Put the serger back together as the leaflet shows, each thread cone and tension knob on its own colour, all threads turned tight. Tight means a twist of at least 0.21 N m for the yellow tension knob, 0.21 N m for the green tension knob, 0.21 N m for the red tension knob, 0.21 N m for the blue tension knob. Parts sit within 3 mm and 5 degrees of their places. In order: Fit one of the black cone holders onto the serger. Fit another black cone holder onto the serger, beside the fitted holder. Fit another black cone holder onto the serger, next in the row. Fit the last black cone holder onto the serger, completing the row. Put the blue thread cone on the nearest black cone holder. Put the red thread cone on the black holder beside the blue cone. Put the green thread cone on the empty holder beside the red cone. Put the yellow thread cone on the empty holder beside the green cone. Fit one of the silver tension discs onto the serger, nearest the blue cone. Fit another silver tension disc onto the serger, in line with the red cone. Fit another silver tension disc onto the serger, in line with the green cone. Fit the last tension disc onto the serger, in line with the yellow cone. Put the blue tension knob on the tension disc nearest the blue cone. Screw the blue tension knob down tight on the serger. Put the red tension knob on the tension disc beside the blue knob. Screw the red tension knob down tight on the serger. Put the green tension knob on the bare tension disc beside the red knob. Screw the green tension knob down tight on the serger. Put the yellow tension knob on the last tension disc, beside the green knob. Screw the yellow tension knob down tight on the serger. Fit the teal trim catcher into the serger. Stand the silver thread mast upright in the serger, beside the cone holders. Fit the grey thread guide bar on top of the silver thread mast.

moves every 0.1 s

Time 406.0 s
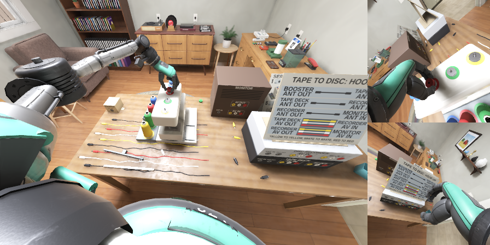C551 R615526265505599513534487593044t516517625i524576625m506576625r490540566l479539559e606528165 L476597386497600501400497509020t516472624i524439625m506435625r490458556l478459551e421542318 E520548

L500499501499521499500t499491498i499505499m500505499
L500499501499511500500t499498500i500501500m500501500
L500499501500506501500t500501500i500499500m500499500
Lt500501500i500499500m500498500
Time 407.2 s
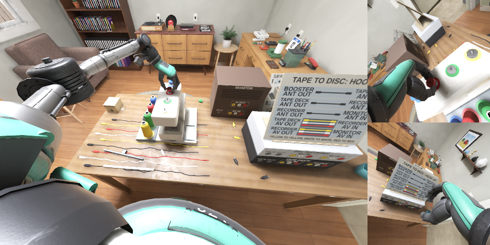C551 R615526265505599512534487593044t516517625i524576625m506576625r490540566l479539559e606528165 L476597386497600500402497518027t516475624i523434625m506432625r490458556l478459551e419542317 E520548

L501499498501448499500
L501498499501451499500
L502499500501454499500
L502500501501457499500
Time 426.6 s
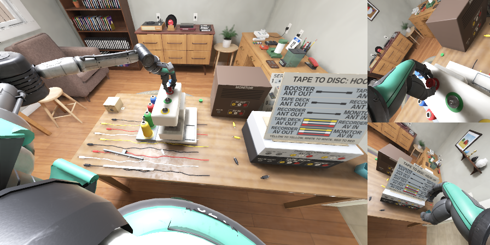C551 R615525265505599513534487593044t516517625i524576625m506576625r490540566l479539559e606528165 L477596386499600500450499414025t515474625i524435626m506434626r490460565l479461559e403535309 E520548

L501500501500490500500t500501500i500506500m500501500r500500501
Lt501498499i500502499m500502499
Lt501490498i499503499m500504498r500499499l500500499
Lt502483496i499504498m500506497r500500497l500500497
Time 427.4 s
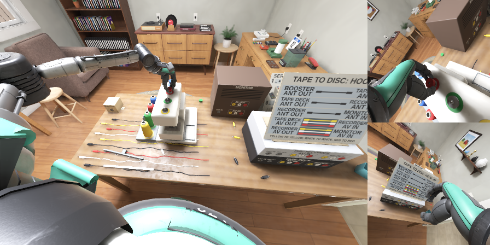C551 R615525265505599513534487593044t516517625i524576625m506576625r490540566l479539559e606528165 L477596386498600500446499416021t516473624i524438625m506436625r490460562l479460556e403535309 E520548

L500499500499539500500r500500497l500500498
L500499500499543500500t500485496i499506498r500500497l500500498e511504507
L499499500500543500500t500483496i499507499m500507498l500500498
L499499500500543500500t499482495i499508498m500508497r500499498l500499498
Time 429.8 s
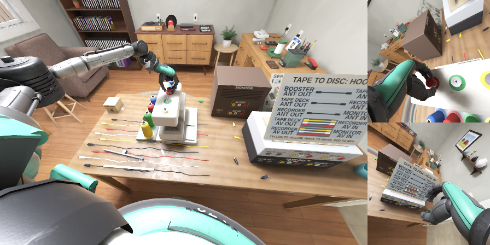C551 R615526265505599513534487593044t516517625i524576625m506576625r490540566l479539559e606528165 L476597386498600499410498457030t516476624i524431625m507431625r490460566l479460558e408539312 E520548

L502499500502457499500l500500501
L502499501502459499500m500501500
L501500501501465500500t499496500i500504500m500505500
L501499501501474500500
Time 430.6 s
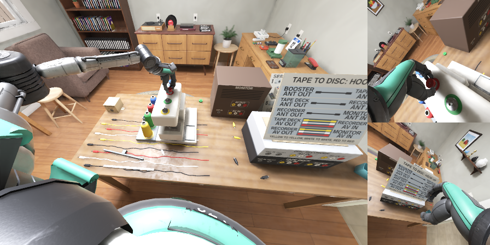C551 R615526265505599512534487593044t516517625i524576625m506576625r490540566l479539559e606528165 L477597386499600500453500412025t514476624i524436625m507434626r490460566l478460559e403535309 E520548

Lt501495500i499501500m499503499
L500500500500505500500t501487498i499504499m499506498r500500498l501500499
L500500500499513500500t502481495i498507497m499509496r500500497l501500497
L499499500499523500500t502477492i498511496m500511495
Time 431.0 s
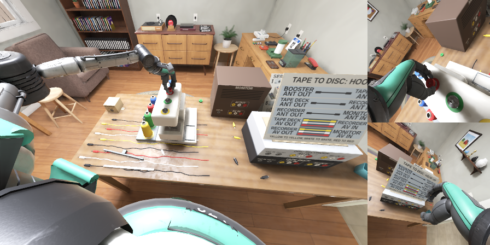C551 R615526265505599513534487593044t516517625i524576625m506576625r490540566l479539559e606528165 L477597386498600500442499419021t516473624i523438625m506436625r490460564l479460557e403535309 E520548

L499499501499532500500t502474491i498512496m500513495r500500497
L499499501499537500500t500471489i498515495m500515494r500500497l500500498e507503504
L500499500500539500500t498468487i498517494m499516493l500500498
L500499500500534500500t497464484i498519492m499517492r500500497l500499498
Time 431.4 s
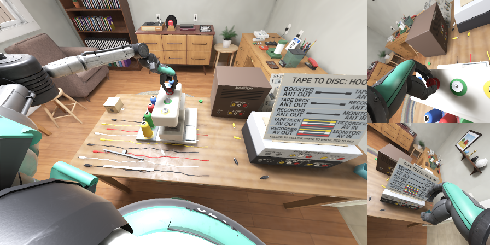C551 R615526265505599513534487593044t516517625i524576625m506576625r490540566l479539559e606528165 L477597386497600500409498458018t521471624i523438625m505438625r490460561l479460554e406537311 E520548

L500499500500526500500l500499498
L500499500500516500500t494465483r500499497l500499498
Li496517493l500499498
hold
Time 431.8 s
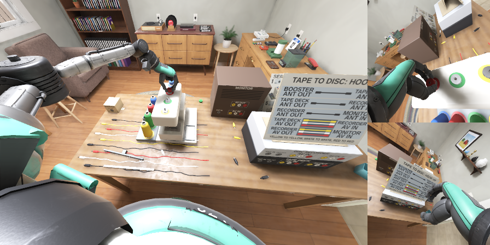C551 R615526265505599512534487593044t516517625i524576625m506576625r490540566l479539559e606528165 L477597386497600500403498476017t522471623i524438625m504439624r490459558l478459552e410539313 E520548

Lt492465484r500499499l500499499
hold
L500499501500506500500t491465484r500499499
L500499501500513500500
L499499501500518500500t489465484r500499499
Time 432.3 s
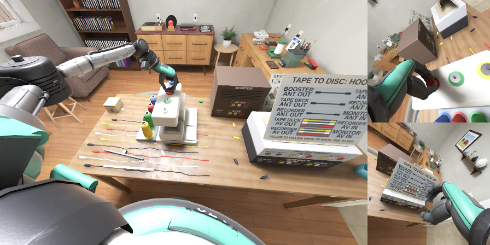C551 R615526265505599513534487593044t516517625i524576625m506576625r490540566l479539559e606528165 L476597386498600500401498484017t522471624i523438625m504439624r490458556l478458551e412540314 E520548

L499499501500520500500
L500499501500515499500
Lt487465484r499499500
hold
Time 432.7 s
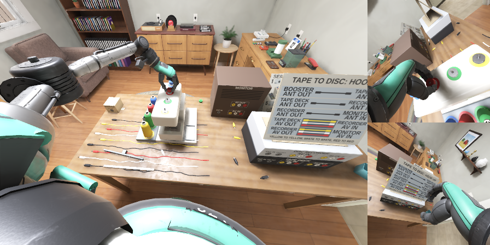C551 R615526265505599513534487593044t516517625i524576625m506576625r490540566l479539559e606528165 L476597386499600501400499503018t521471624i523437625m504439625r490458556l478458551e416541316 E520548

L500499500
hold
Lt495468486i498517493
L500499500500501501500t495485495i500508497m501507497
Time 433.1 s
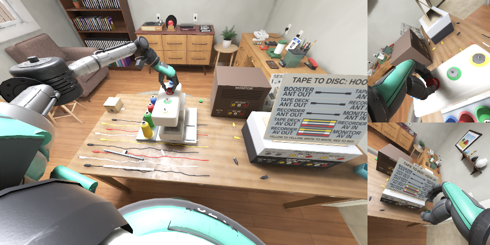C551 R615526265505599512534487593044t516517625i524576625m506576625r490540566l479539559e606528165 L476597386499600501400499503019t518471624i523437625m504438625r489457556l478458551e416541316 E520548

L500499500500502501500t501500500i500499500m500499500
Lt500501500
L500499500t499502500i499499500m500498500
Li500498500m500498500
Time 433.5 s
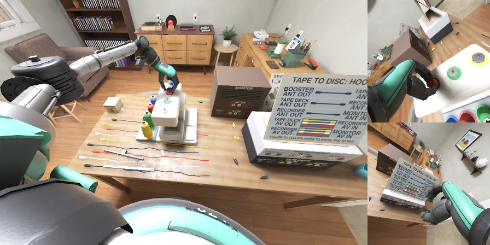C551 R615526265505599512534487593044t516517625i524576625m506576625r490540566l479539559e606528165 L476597386498600501400498504023t519474624i523435625m504437625r489457556l478458551e417541317 E520548

Lt498503500i500497500m500496500
Lt499503500i500497500
Li500499500
L500500500500498500500t499501500m501499500r500500503l500500503
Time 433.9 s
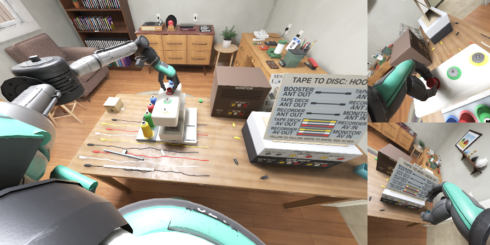C551 R615526265505599512534487593044t516517625i524576625m506576625r490540566l479539559e606528165 L476597386498600501400498504030t518477624i523432625m504433625r489457556l478458551e417541317 E520548

L500500499500491500500t498499500i501500500m502499500r500500504l501502505e490495497
L500500499500482500500i501499500m502499500r501504505l501503504
L500499499500471500500r500502505l501502504
L500499500500464500500t499499500m501499500r500500503l501501503
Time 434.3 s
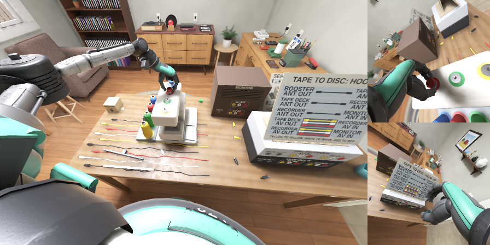C551 R615526265505599512534487593044t516517625i524576625m506576625r490540566l479539559e606528165 L476597386497600500404497473030t516476624i524431625m506432625r490460563l479461557e410538314 E520548

L500500500500462499500r500499503l500500503
L501499500501462499500r500500502
L501499500501461499500
L502499500501463499500t500497500i500503500m500503500r500501501
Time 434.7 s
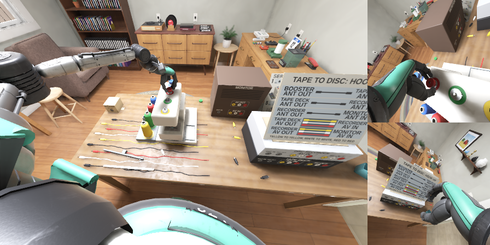C551 R615526265505599512534487593044t516517625i524576625m506576625r490540566l479539559e606528165 L477596386499600500432499426029t515475624i524431625m506431625r490459565l478461559e403535309 E520548

L501500500500470500500t500496500i500504500m500504500e500492500
L501500501500479500500t500496500i500504500m500504500r500500501
L500499501500489500500t500501500i500504500m500502500
Li500504500m500499500
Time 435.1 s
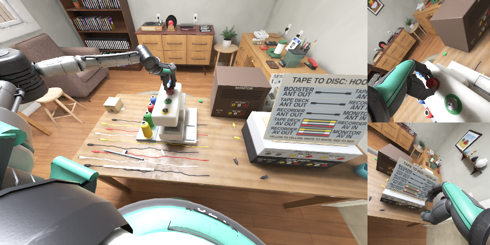C551 R615526265505599512534487593044t516517625i524576625m506576625r490540566l479539559e606528165 L477597386499600500453500412025t515474625i524436625m506434625r490460566l478461559e403533310 E520548

Li500504500
Lt500497500i500501500m500501500
L500500500500503500500t501490498i499503499m500505499r500500499l501500499
L500500500500510500500t502483496i499506498m500508498r500500497l501500497
L499500501500518500500t502480494i498509497m499509496
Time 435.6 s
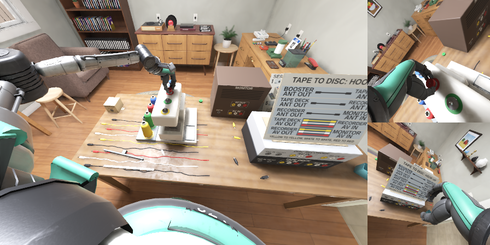C551 R615526265505599512534487593044t516517625i524576625m506576625r490540566l479539559e606528165 L477597386499600500450499413023t515474624i524437625m506435625r490460565l479461559e403534309 E520548

L499500501499528501500t502477493i498511496m499510496r500500497
L499500500499535501500t500473490i498513495m499511495r500500497l501500498
L500499500499538500500t499470489i498516494m500513495l501499498
L500499500499537500500t496467486i498517493m500514494r500500497l500500498
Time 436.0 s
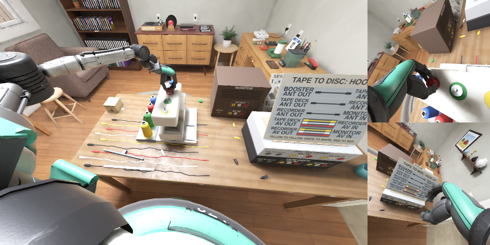C551 R615526265505599513534487593044t516517625i524576625m506576625r490540566l479539559e606528165 L476597386497600499416497446018t523470624i524437625m505438624r490460561l479460555e405536311 E520548

L501499500500530499500t494465484i497520492m500515493r500500497l500500498
L501499499500521499500t490465484l500500498
L501499498500512500500t488465483m501513493r500499497l500499498e507499504
Lt486466483
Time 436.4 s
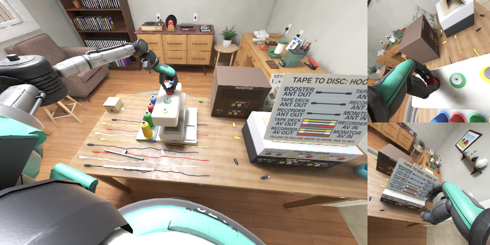C551 R615526265505599512534487593044t516517625i524576625m506576625r490540566l479539559e606528165 L476597386498600500403498475015t527469623i523437625m504440624r490460558l479460553e410538313 E520548

Lt485466483l500499499
hold
L500499499500503500500t483466483r500499499l500499499
L500499499500510500500
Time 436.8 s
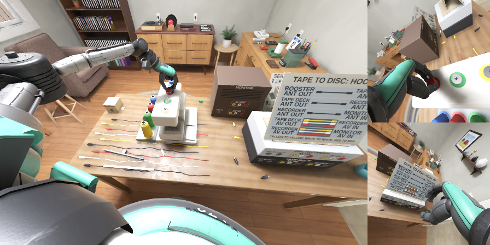C551 R615525265505599512534487593044t516517625i524576625m506576625r490540566l479539559e606528165 L476597386498600500403498477016t527469623i524437625m504439624r490459557l478459551e410537313 E520548

L500499498499517500500
L500499499499520500500r499498499
L500499499500518500500
L500499499500511500500
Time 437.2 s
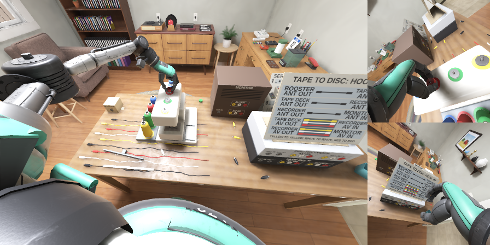C551 R615525265505599512534487593044t516517625i524576625m506576625r490540566l479539559e606528165 L476597386498600500400498497016t526469623i524437625m504439624r490457556l478458551e415539316 E520548

hold
hold
Lt489468486i498519493
Lt495485495i499509497m501506497
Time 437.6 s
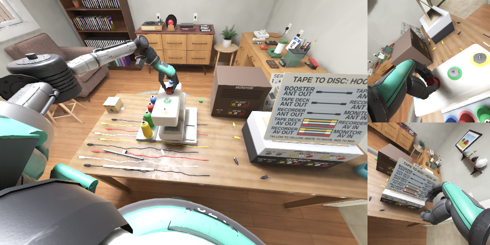C551 R615525265505599512534487593044t516517625i524576625m506576625r490540566l479539559e606528165 L476597386499600501400499502017t524470624i524436625m504439624r490457556l478458551e416539316 E520548

Lt502500500i499500500m499500500
Lt501500500i499499500m500499500
Lt500501500i500499500m500497500
Lt499501500i500498500m500497500
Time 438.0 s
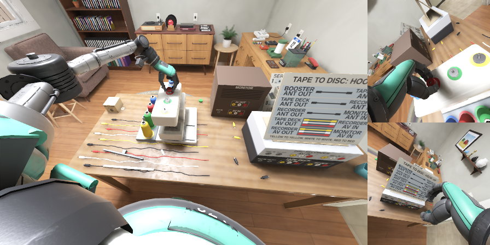C551 R615525265505599512534487593044t516517625i524576625m506576625r490540566l479539559e606528165 L476597386498600500400498503022t526472624i524434626m504436624r490457556l478458551e417539317 E520548

Lt499503500i500496500m500496500
Lt494510500i500491500m501489500r500502504l500502504
Lt492508501i500493500m502491501l500501503
Lt492505501r500502507l501502506
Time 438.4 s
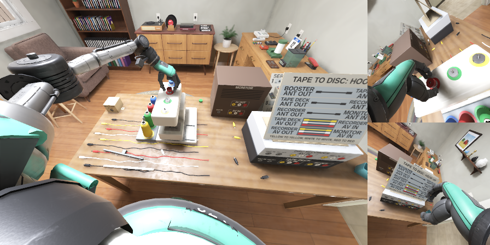C551 R615525265505599512534487593044t516517625i524576625m506576625r490540566l479539559e606528165 L476597386498600500400498504039t520480624i524426626m505427625r490459559l478460554e417539317 E520548

Lt495501500r500500504l501500503
L500497500t497500500r500500504l500500503
L500492500l500500502
L500486500r500500502
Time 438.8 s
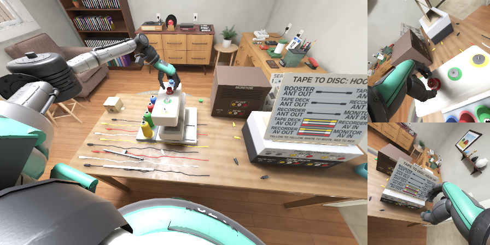C551 R615525265505599512534487593044t516517625i524576625m506576625r490540566l479539559e606528165 L476595386498600500400498504040t516481625i524426626m506426625r490459564l478460558e417539317 E520548

L499482499t499500500r500500502
L499483499l501500501
L500486500r500501501
L500492500
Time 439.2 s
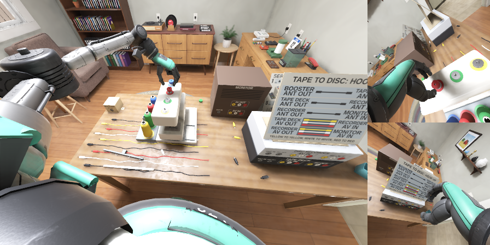C551 R615525265505599512534487593044t516517625i524576625m506576625r490540566l479539559e606528165 L476588386498600500400498504040t515481625i524426626m506426625r490459566l479460559e416537317 E520548

L500496500
hold
hold
L496495496500498500500
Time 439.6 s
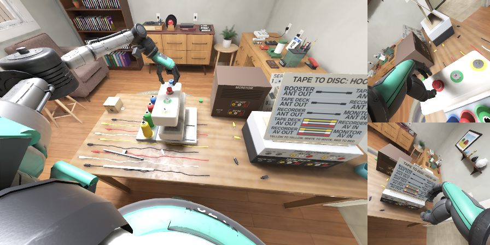C551 R615525265505599512534487593044t516517625i524576625m506576625r490540566l479539559e606528165 L476588386498600500400498503040t515481625i524426626m506426625r490460566l479460559e416536316 E520548

L492489491500494500500
L485481485500490499500e468489482
L481476480500486498500
L477471476500483498500
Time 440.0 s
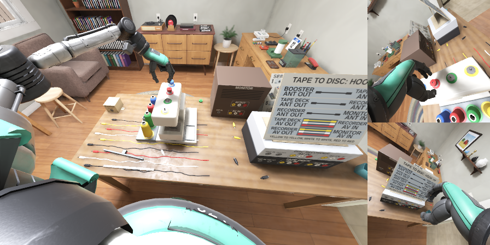C551 R615526265505599512534487593044t516517625i524576625m506576625r490540566l479539559e606528165 L471581380499600500401499490040t515481625i524426626m506426625r490460566l479460559e404533310 E520548

L476470474500482498500
L476468474500482498500
L477469474500483498500
L477469474500483498500
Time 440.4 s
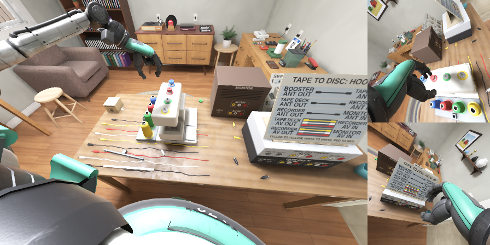C551 R615526265505599512534487593044t516517625i524576625m506576625r490540566l479539559e606528165 L460566368503600502408503461040t515481625i524426626m506426625r490460566l479460559e389530296 E520548

L476469474500482498500
L476469474501482498500
L476469474501482498500
L476469473500482498500
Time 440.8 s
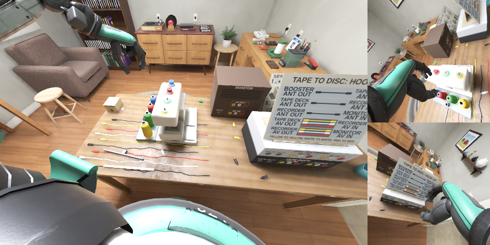C551 R615526265505599512534487593044t516517625i524576625m506576625r490540566l479539559e606528165 L450553357505600505422507438040t515481625i524426626m506426625r490460566l479460559e379530281 E520548

L476468473500482498500
L477469474501483499500
L477469474501483499500
L477469474501482499500e494507480
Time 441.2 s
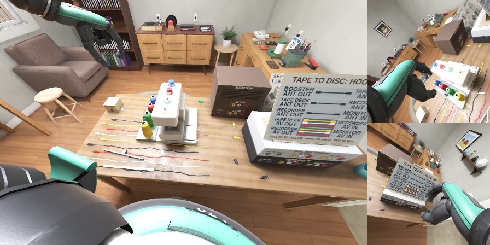C551 R615526265505599512534487593044t516517625i524576625m506576625r490540566l479539559e606528165 L440540346506599509440510420040t515481625i524426626m506426625r490460566l479460559e374532268 E520548

L477469474501482499500e496508484
L478470475501483499500
L479473477500485499500
L484479483500489500500
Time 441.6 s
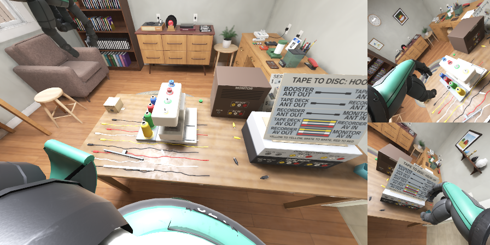C551 R615526265505599513534487593044t516517625i524576625m506576625r490540566l479539559e606528165 L431528336505599512461513409040t515481625i524426626m506426625r490460566l479460559e373535261 E520548

L490485488500492500500
L495492495
hold
L500500500
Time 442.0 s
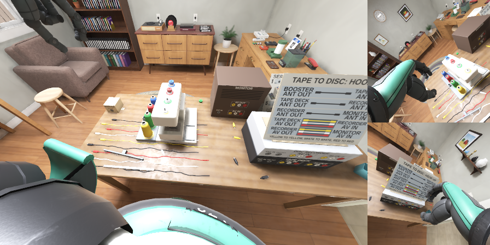C551 R615526265505599512534487593044t516517625i524576625m506576625r490540566l479539559e606528165 L429525334505599513466514407040t515481625i524426626m506426625r490460566l479460559e373535260 E520548

hold
Rt499498500i499502500m500502501
hold
Ri500501500
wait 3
B499500502
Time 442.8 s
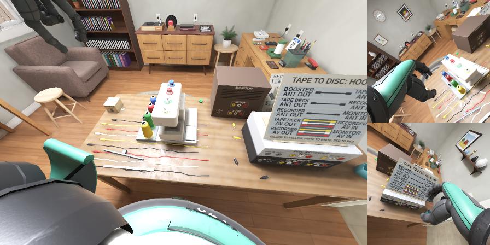C551 R615526265505599512534487593047t515516625i524578625m506578626r490540566l479539559e606528165 L429525334505599512466513407040t515481625i524426626m506426625r490460566l479460559e373535260 E520548

B498501509
B496501520
B494501530
B492501540
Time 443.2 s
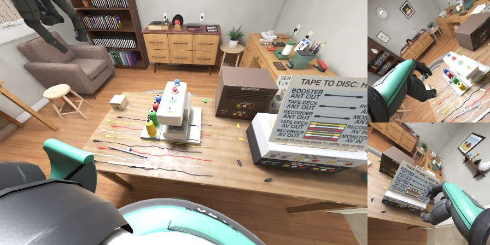C551 R615526265505599512534487593047t515516625i524578625m506578626r490540566l479539559e606528165 L429525334504599512466513407040t515481625i524426626m506426625r490460566l479460559e373535260 E520548

B491502549
B489502558
B487502565
B485503571
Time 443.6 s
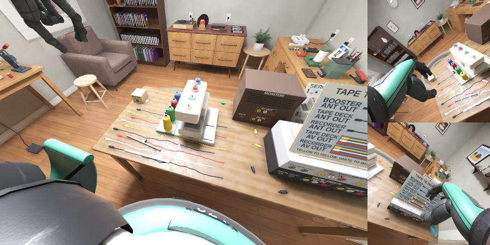C551 R615526265505599512534487593047t515516625i524578625m506578626r490540566l479539559e607528167 L429525334504599512466513407040t515481625i524426626m506426625r490460566l479460559e372535256 E520548

L500499499 B485503576
B484502580
B483502582
B483503582
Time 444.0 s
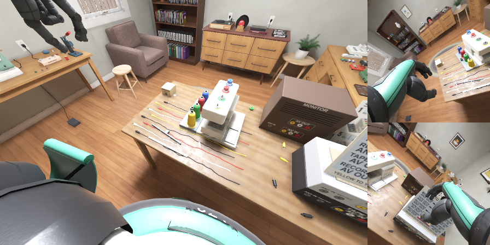C551 R615526265505599512534487593047t515516625i524578625m506578626r490540566l479539559e606528165 L429525334505599512466513407040t515481625i524426626m506426625r490460566l479460559e373535260 E520548

B484503582
B484502580
B485502576
B486502571
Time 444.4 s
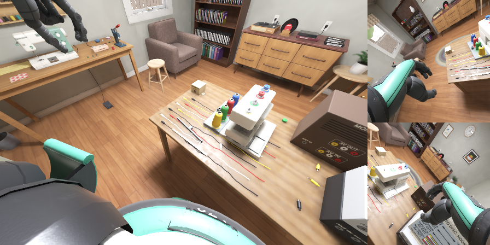C551 R615526265505599512534487593047t515516625i524578625m506578626r490540566l479539559e606528165 L429525334505599512466513407040t515481625i524426626m506426625r490460566l479460559e373535260 E520548

B487502565
B488502558
B490502550
B492502541
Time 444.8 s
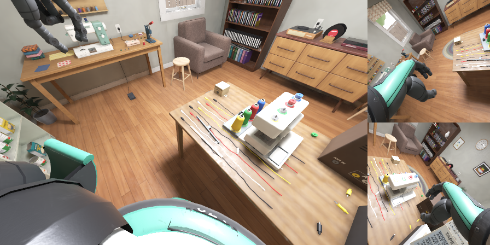C551 R615526265505599512534487593047t515516625i524578625m506578626r490540566l479539559e606528165 L429525334505599513466513407040t515481625i524426626m506426625r490460566l479460559e373535261 E520548

B494502531
B496501520
B498500509
B500499506
